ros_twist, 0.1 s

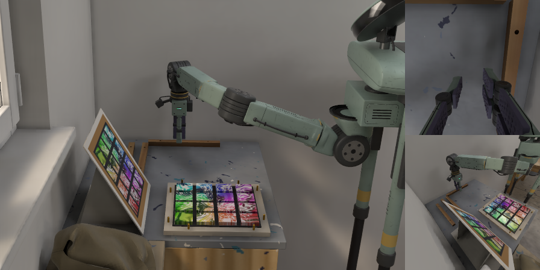R 747 -323 66, -1 -1 -100, 1 -100 1, 30. Base. Camera 707 1609 847, -2 -93 -37, -100 1 3

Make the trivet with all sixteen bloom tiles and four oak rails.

twist: {linear: {x: 0.029, y: -0.161, z: -0.016}, angular: {x: 0.00, y: 0.00, z: 0.00}}
gripper: {position: 0.030}
cmd_vel: {linear: {x: 0.000, y: 0.000}, angular: {z: 0.00}}
